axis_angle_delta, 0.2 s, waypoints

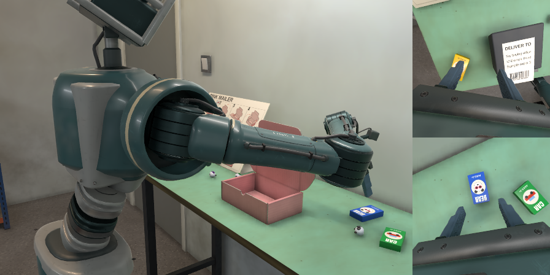R 633 -218 102, 40 -8 -91, -18 -98 1, 67. L 447 544 135, 16 -5 -99, -43 -90 -2, 68. Base. Camera -277 -779 504, 56 79 -25, 82 -58 -1

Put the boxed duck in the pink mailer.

right position: 0.0 0.0 0.0
left position: -1.9 5.9 -1.6; rotation: 0.32 0.70 -0.64 8.6
base: 0.0 0.0 0.0
